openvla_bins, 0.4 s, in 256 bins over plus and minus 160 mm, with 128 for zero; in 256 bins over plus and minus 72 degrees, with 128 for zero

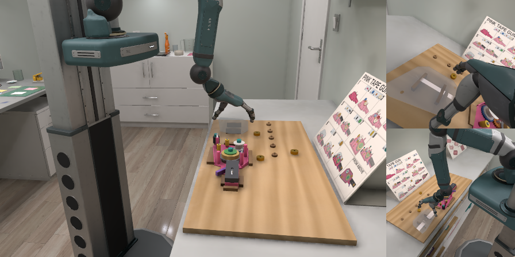R 157 -37 1240, 8 80 59, 99 2 -16, 96, tips 15 -26 115, 21 118 117, 4 119 118. Base. Camera 493, -3 -93 -36

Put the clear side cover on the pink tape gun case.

134 125 174 135 125 127 255 128 129 129 128 128 128 128 128 128 128 128 128
